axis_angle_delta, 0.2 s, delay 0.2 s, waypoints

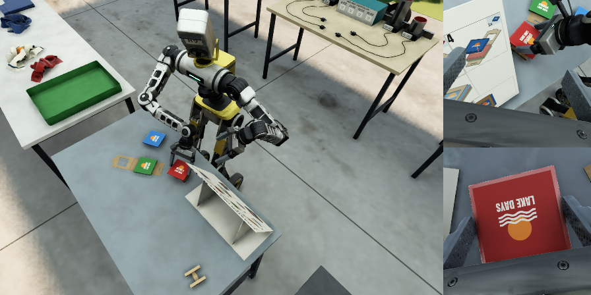R 433 159 67, 54 11 -83, 20 -98 0, 99. L 353 355 307, 46 -60 -65, -79 -62 2, 110. Base. Camera 902 823 1256, -47 -39 -79, -63 78 0

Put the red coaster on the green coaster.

right position: 1.6 -3.1 0.5; rotation: 0.00 -0.01 1.00 17.4; gripper: 8.8
left position: 0.0 0.0 0.0; rotation: -0.51 0.02 0.86 0.4
base: 0.0 0.0 0.0
